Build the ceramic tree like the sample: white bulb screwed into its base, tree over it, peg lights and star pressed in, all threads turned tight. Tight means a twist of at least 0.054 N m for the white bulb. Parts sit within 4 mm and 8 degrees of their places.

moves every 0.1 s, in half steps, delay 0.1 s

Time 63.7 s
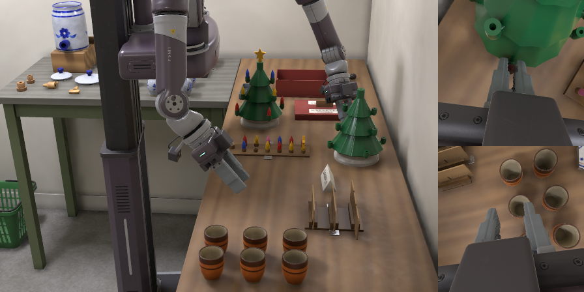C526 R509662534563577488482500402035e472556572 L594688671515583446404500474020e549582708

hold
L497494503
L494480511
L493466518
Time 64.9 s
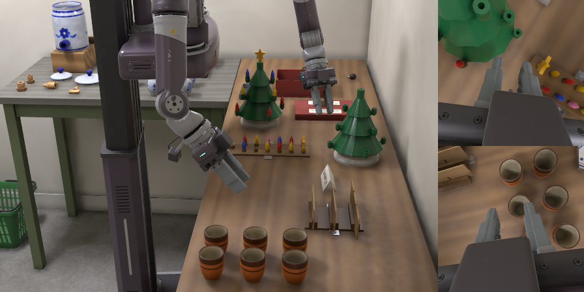C526 R509662533563577488482500402035e472556572 L571674665513583446403501477024e543562703

L391512488499506501500
L391520496500506500500
L395530506500506500500
L400538513499506501500
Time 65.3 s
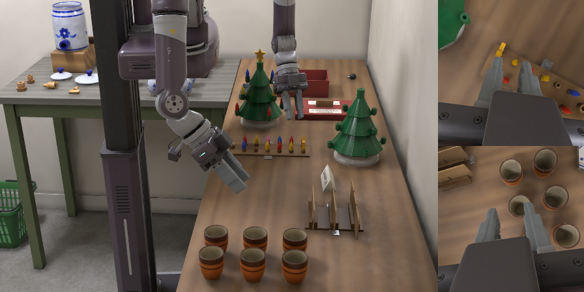C526 R509662534563577488482500402035e472556572 L546679663511583445402501481024e534562697

L412542517499506501500
L429544517500506500500
L456540510
L475532503
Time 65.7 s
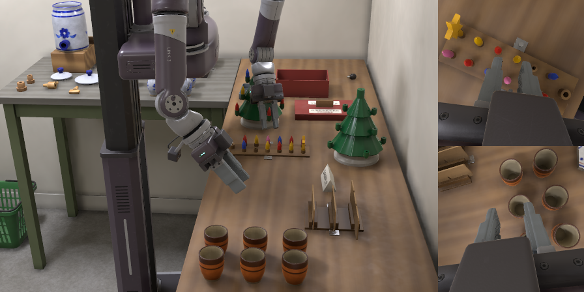C526 R508662534563577488482500402035e472555572 L531688665509583445401500485024e532572696

L490516499
hold
hold
L500500503
L500502500
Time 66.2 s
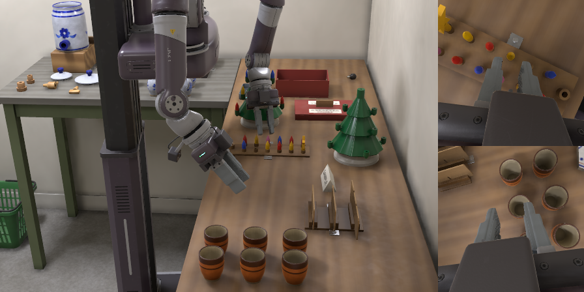C526 R509662534563577488482500402035e472556572 L530690665509583445401500485024e532574695

L501520490
L503536480
L501538479
L501530484500502500500
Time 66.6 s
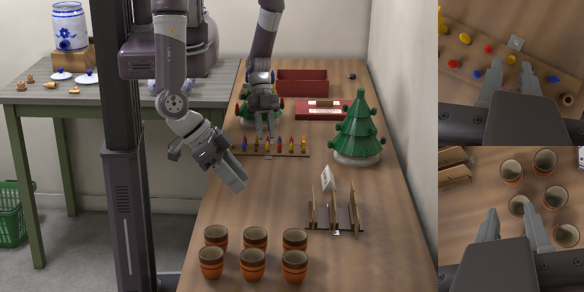C526 R508662534563577488482500402035e472556572 L531695662509583445401500485024e532580691

L501516493
hold
hold
L499498501500500500476
